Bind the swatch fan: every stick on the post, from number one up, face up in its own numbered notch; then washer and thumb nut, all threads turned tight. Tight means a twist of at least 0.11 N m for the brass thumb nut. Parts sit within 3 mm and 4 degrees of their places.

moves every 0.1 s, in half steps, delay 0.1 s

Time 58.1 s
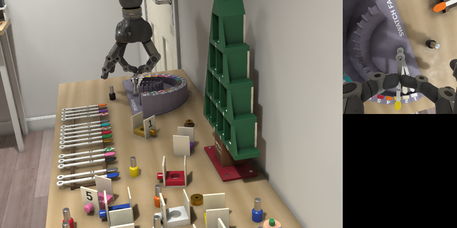C524 R466611579500600500403500523001t500486658i530602672m500510660r470602672e404507510

hold
hold
R500504500
R500512500
R500520500
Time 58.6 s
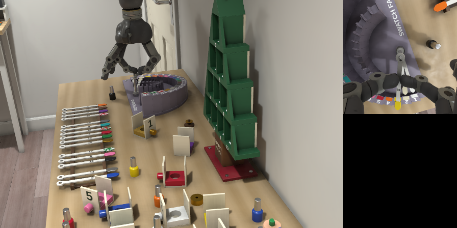C524 R466612579500600500403500523001t500486658i530602672m500510660r470602672e404508511

R500522500
R500522500t500504497m500497499
R500522500
R500522500
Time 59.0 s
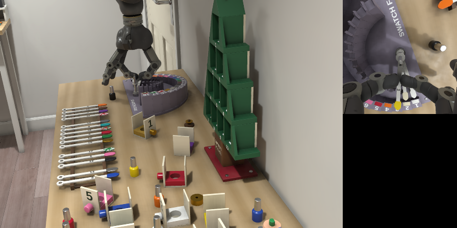C524 R466617579500600500403500523001t500487658i530602672m500511661r470602672e405511511

R500520500
R499516499
R500512500
R500510500
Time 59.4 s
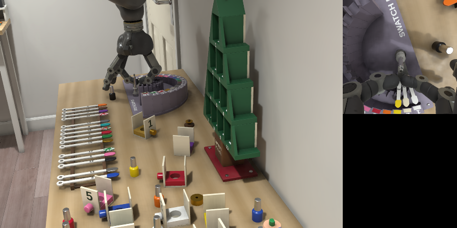C524 R466621579500600500403500523001t500487657i530602672m500511661r470602672e405514511

R500508500
hold
hold
hold
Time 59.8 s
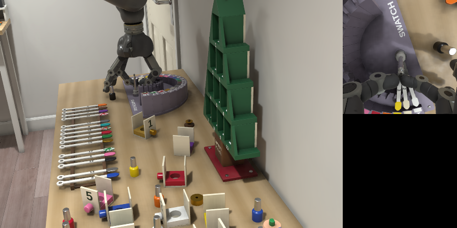C524 R466622579500600500403500523001t500487657i530602672m500511661r470602672e406515511

Rt500501500m500498499
R500500500500502500500t500501500m500499500
Rt500498500m500502500
R500498500m500503500
R500480500t500498500i500501499m500503500r500501499
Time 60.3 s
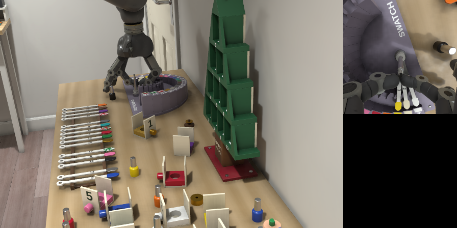C524 R466622579500600500403500524001t500487658i530602672m500511661r470602672e406515511

R500456500i500512493r500512493
R499428499i500514491r500517490
R496416496500504500500i500514491m500500499r500516489
R482434487500514500500i500512491r500510492
